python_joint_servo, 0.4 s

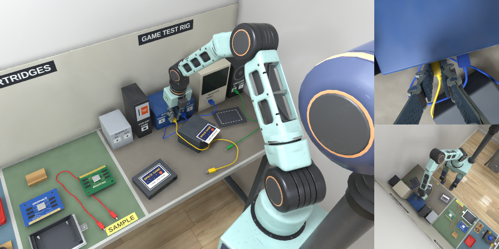R joints 28 48 19 93 -25 33 17, 601 -149 68, 18 -4 -98, -23 -97 0, 15. Torso joints 437. Base. Camera -36 451 965, 46 -50 -73, -71 -70 3
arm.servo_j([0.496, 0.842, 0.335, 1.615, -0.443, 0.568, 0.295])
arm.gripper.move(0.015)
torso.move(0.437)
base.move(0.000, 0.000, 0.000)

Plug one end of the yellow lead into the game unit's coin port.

arm.servo_j([0.488, 0.863, 0.331, 1.575, -0.448, 0.561, 0.291])
arm.gripper.move(0.000)
